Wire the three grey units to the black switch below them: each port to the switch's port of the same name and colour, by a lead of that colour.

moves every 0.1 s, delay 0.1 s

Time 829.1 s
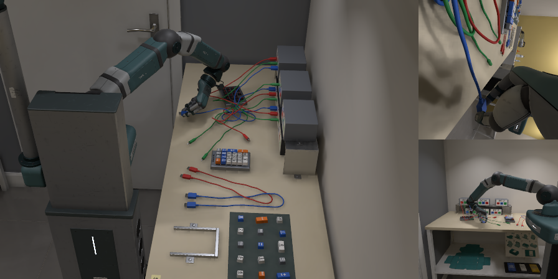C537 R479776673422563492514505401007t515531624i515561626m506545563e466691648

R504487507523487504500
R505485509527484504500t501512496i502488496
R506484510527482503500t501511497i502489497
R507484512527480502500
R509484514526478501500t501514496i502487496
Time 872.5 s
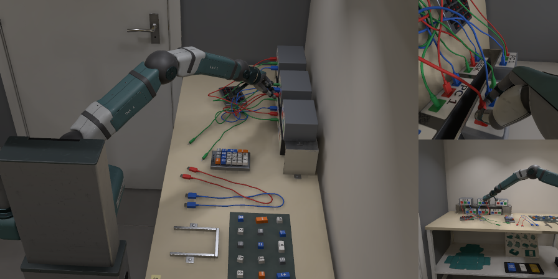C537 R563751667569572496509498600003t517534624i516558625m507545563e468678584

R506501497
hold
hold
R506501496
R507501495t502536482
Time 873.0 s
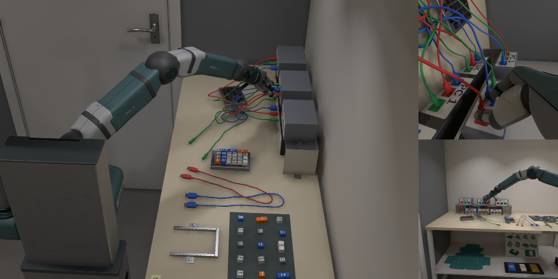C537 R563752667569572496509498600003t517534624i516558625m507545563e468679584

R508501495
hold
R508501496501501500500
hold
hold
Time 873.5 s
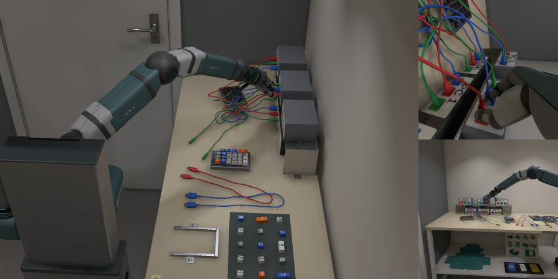C537 R563752667569572495509498600002t517534624i516558625m507545563e468679584

R509501495
hold
R510501495500501500500t503537481
R510501495
hold
hold
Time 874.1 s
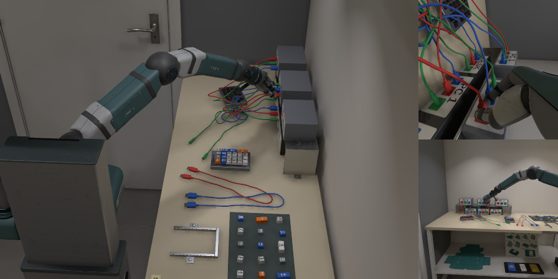C537 R564752667569572495509498600002t518535624i516559626m507545563e468679584

R510501495t502539479i508461476
R511501494t503540477i509459474
R511501494t503541477
R509501495t503540477i509458473
hold
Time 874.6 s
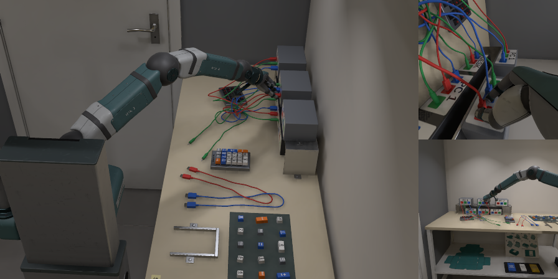C537 R565752666569572495510498600002t518536624i516559626m507545563e469679584

R509501495
hold
hold
R510501495
R511502494
hold
R512502495501501500500
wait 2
R507502497
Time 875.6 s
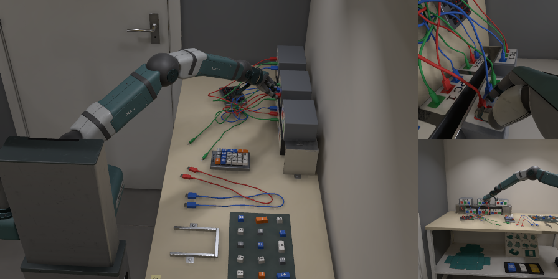C537 R565752666569572495510498599002t519536624i516560626m507545563e469680584

R503502498500500500500
R500502500
R498501501500499500500
hold
R499501501
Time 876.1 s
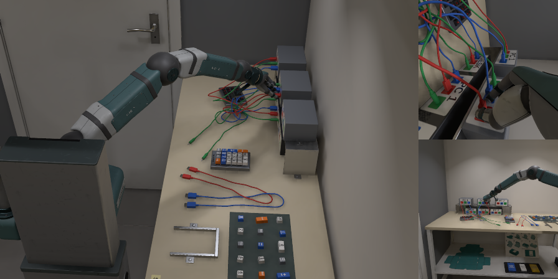C537 R565752666569572495509498600002t517536624i516559626m507545563e468679584

hold
R499501501
Rt503532485i507466483
Rt501511496i502488496
Rt500499500i500501500
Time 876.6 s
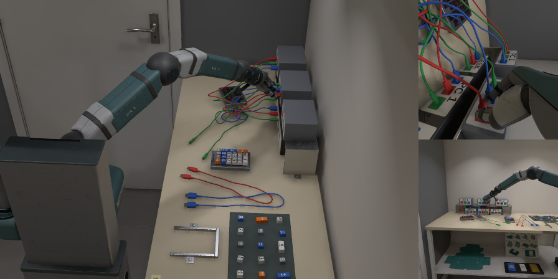C537 R564752667569572496509498600002t517535624i516559626m507545563e468679584

R499500500t500497500i500503500
R499500500t500496500i499505500
R501500499t500493499i500508499m500498503
R501500500t499494500m500499504
Rt499497500i500508499m500500506
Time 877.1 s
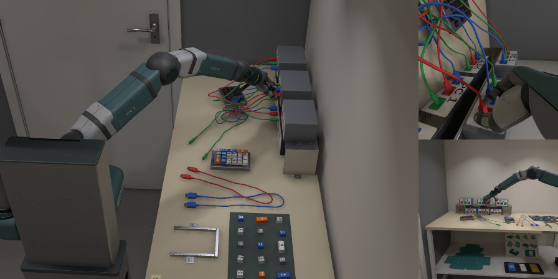C537 R564752667569572495509498600010t517528624i516563625m507544564e468679584

Rt499500501i499508501m500500504
R500501501500500500500i499507501m500498505
Ri499506501m500498504
Ri499506501m500500505
Rm500500502
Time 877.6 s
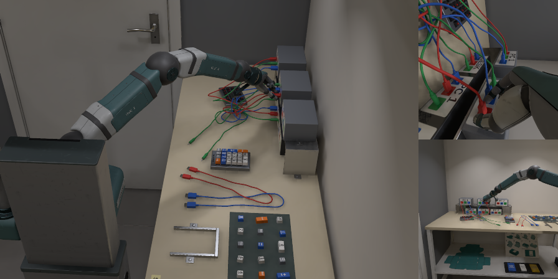C537 R564752667569572496509497600012t516527625i515567624m507542572e468679584

Rm500501502
hold
R501500500t499499500i499504502
R497494501
R491487501500499500500
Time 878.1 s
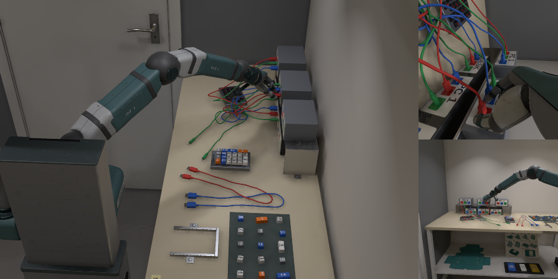C537 R564751667569572496509497600014t515527625i515569626m507543574e468679584

R484480501500498500500i500501500
R480476500500498500500i501499499
R481478500500498500500i501497499
R485483500i500497499
R492491500
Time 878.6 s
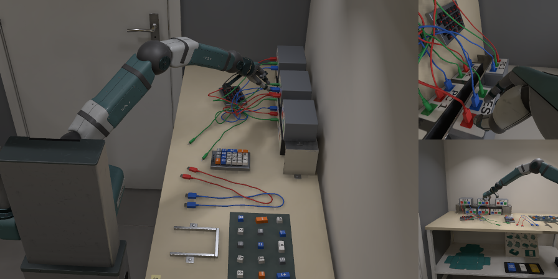C537 R555741667569572498506497600015t515526625i515569626m507543574e463669582

R497497500
Ri500499500
hold
R499499499
R492498496503503503500
R483495492507506507500
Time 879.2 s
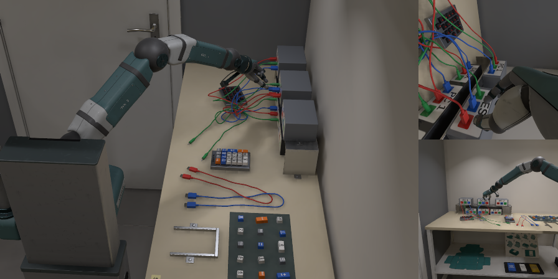C537 R554740667569572498506497600014t515526625i515567625m507543574e461666581

R472492486512511512500
R464490481516514516500
R457490478519517520500
R454492476521519522500
R455501476522520523500
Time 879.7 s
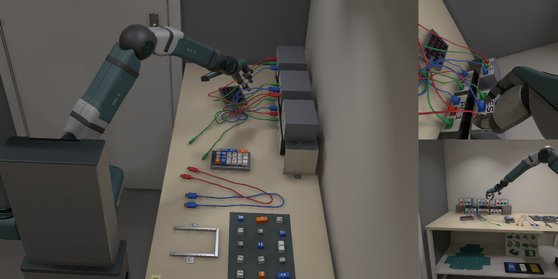C537 R536736659548587506532476592014t515526625i515567625m507543574e453653574

R459511478522521524500
R463519480522521524500
R465522481522520524500
R464524481522520524500
R464525481522520525500
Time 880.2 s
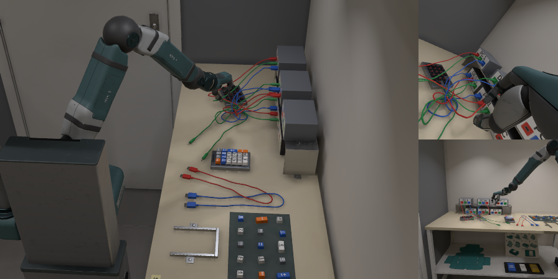C537 R514744649517593532573466560014t515526625i515567625m507543574e444644566

R464526481522520525500
R465526481521519524500
R466525482519517523500
R470522485517515520500
R476517488514512516500
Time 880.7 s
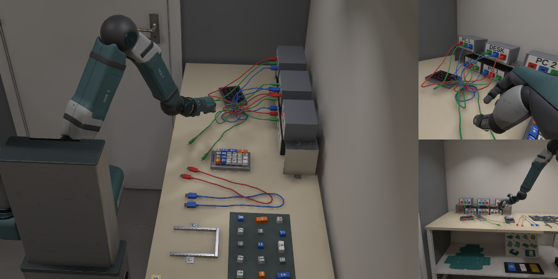C537 R496756641496578562597487522014t515526625i515567625m507543574e443643567

R483512492509508512500
R491506496505504507500
R496502499
R499500500500500500500
hold
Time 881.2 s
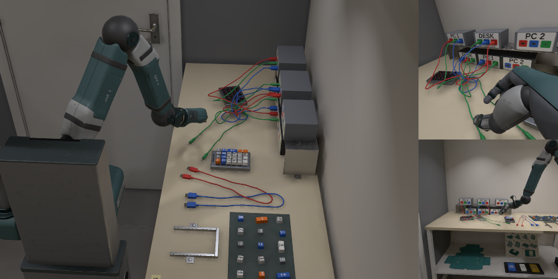C537 R489760638493569572599499511014t515526625i515567625m507543574e443645569

hold
Rt500496500i500506501
Rt500485502i499518502
Rt500472501i500530500
Rt500467498i500531497
Rt500476496i501521496
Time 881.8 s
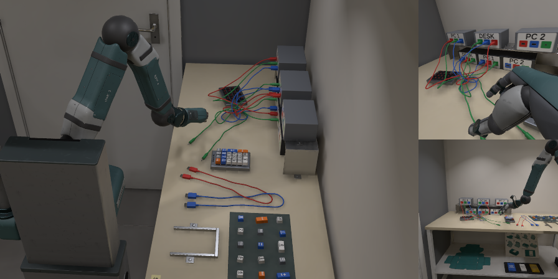C537 R489760638493569572599499511046t515506627i514591627m507543574e443645569

hold
hold
hold
hold
hold
R497507501500499500500t500508502i500492502
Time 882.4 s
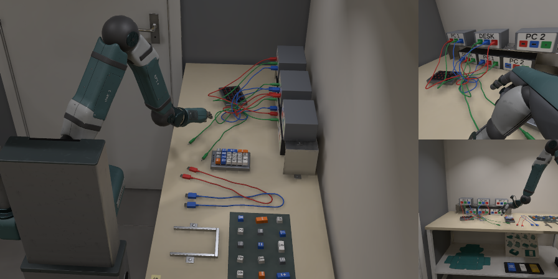C537 R489760638493569572599499511071t515488623i515606623m507543574e443645569

R493515501t501516500i500482498
R488524502500498500500t501517497i500483497
R486529502500497500500t500513493i500487489
R486533502500497500500t500511486i501488484
R488533502500498500500t500510486i501489487
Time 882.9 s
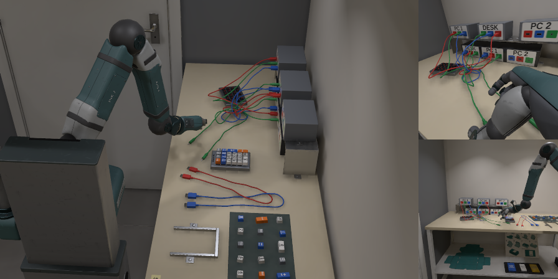C537 R484770639490569571599499515041t515508619i515584617m507543574e446650575

R492528501t501512489i501490493
R496521500t500504497i500499500
R499511500500500500500t501513496i502490497m500500498
R500504500t500502499i500497499m499500500
Rt501511496i502488495m500500498
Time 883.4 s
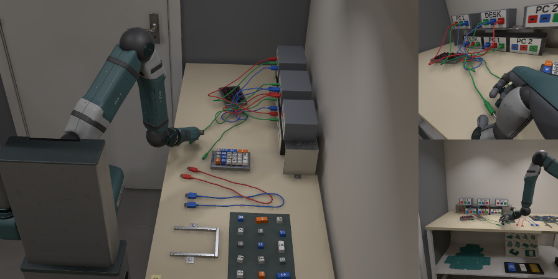C537 R482781639489569571599499516018t516523606i517570607m507543573e451660584

Rt500498501i499503502m500500501
Rt500502499i500498500m500500499
Rt500495502i499506503m500500502
R503501502t500497501m500500501
R508504506
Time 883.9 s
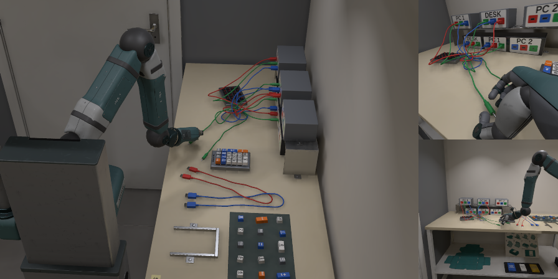C537 R482781639489569571599499516017t516524606i517569607m506543574e451660584

R512507510500501500500
R513509511
R510511508
R507511504
R503512502
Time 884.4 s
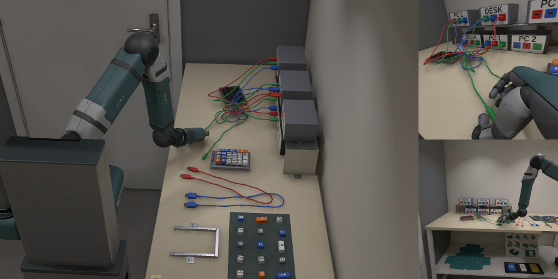C537 R487785644490569571599499515020t516523607i517571608m506543574e454664586

R501511500
R500509500
hold
hold
R505502498500501500500
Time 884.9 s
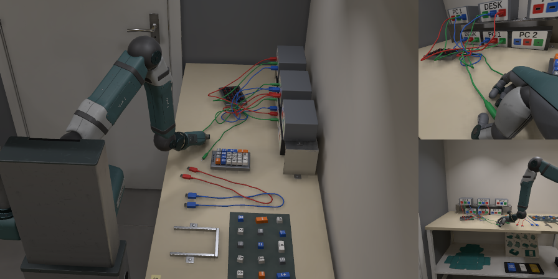C537 R487789644490569571599499515020t517523606i517571608m506543574e456668588

R510501496500502500500i500501500
R513501494500503500500
R513501493500503500500
R512501494500503500500
R511501495t498500500
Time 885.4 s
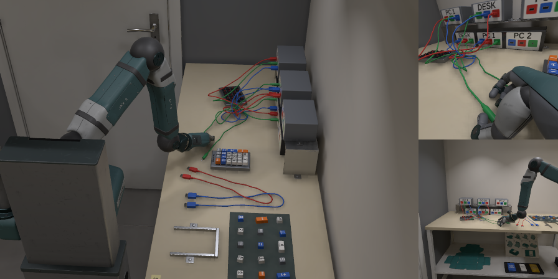C537 R493789642493569572599499511020t518522607i517572608m506543574e458669586

R508501497500502500500
R504501498i499500500
hold
hold
Rt497500500
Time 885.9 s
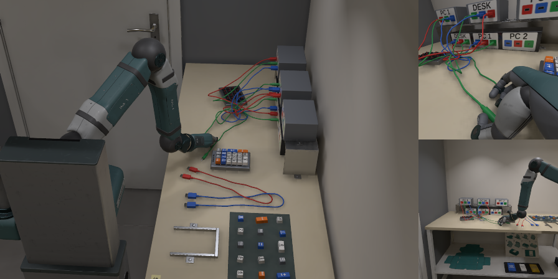C537 R495789641494569572600499509020t517522607i517572608m506543574e459669586

hold
hold
R496502494t497500499
R494502490
R495502492
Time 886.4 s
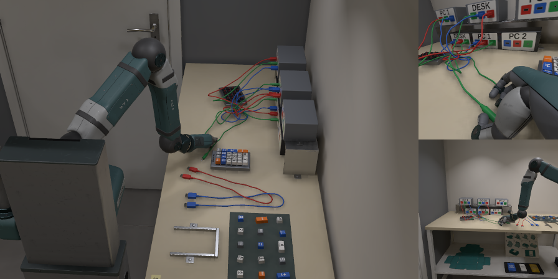C537 R494789639494569572600499509020t517522606i517572608m506543574e459668585

R497502496
Rt498499501
hold
hold
R499502500t499503501i500495500
Rt500503501
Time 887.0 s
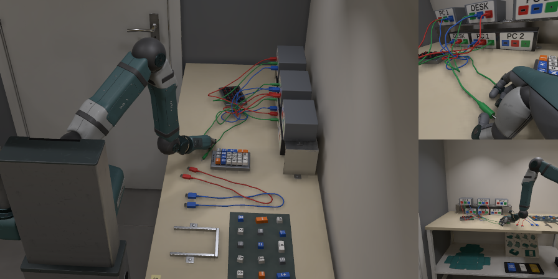C537 R494789638495569572600499509019t517523606i517572608m506543574e459668585

Ri501495500
Rt500503500i500495500
Ri501495500
Rt500503500i501495500
Rt500503500i501495500
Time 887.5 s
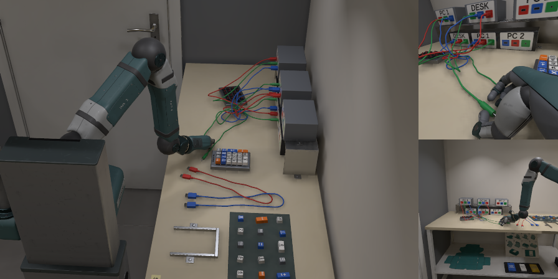C537 R493789638494569572600499509011t518527606i518563608m506543574e459668585

Rt499504500i500495500
Rt499504500i500495500
Rt499504500i500495500
Rt499504500i500495500
Rt499499500i500499500
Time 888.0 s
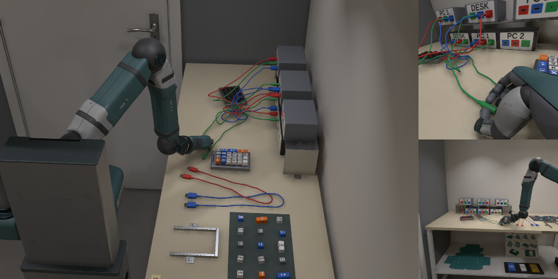C537 R493789638495569572600499509003t518532607i518556608m506543574e459668585

Rt500501499i501499499m500500499
Rt500502498i501498498m500500497
R500501500499500500500t500504498i501497498m500500497
R500501500495498500500t499503499m500500497
R500500500491495499500i500497499m500500497
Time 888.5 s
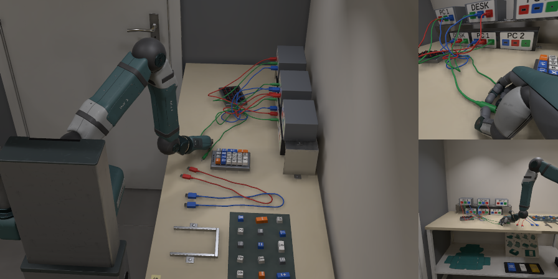C537 R494789638494570571600499509001t519533605i519556607m506544571e459668585

R499500501486491497500t499501500m500500497
R500500501482488496500m500500497
R500500501478484495500m500500497
R500500501477480493500t499500500
R499500501478478491500
